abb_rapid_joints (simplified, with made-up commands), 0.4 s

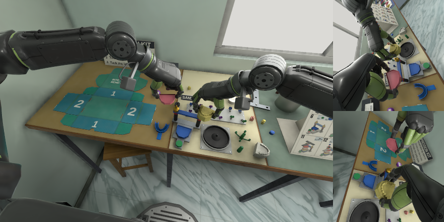R joints 84 44 -82 111 88 -58 -1, 446 -65 161, 0 0 -100, 39 92 0, 46, tips 15 14 124, 24 74 126, 6 77 125, -10 43 56, -22 42 51. L joints 102 46 -95 113 98 -51 -15, 447 69 215, 19 2 -98, -19 98 -1, 34, tips 15 -11 124, 15 -77 125, 6 -43 69, -10 -41 61, -22 -40 56. Torso joints 447. Base. Camera 99 13 561, 63 11 -77, 17 -98 0
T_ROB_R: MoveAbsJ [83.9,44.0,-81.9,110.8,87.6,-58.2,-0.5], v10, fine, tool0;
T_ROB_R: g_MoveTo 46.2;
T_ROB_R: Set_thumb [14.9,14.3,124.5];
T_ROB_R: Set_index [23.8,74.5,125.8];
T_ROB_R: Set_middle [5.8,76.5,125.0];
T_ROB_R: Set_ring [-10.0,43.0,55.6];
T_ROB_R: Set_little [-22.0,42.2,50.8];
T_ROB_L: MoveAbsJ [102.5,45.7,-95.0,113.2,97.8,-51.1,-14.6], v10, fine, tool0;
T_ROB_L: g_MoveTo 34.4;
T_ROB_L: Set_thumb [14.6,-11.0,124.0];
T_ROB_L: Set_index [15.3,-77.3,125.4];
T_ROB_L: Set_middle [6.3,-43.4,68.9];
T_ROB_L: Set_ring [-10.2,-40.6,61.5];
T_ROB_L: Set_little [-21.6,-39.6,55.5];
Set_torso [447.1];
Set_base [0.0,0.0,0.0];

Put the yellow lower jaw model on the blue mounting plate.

T_ROB_R: MoveAbsJ [76.0,34.4,-85.1,103.4,85.2,-53.4,-12.0], v300, fine, tool0;
T_ROB_R: g_MoveTo 31.4;
T_ROB_R: Set_thumb [14.7,27.1,123.4];
T_ROB_R: Set_index [23.8,69.4,124.3];
T_ROB_R: Set_middle [6.3,70.2,123.1];
T_ROB_R: Set_ring [-10.1,43.2,55.5];
T_ROB_R: Set_little [-21.6,42.2,50.9];
T_ROB_L: g_MoveTo 19.4;
T_ROB_L: Set_thumb [14.7,-15.6,124.1];
T_ROB_L: Set_index [15.7,-72.4,124.8];
T_ROB_L: Set_middle [6.3,-43.5,68.8];
T_ROB_L: Set_ring [-10.4,-40.0,62.1];
T_ROB_L: Set_little [-21.2,-39.6,55.4];
Set_base [0.2,-0.2,0.0];
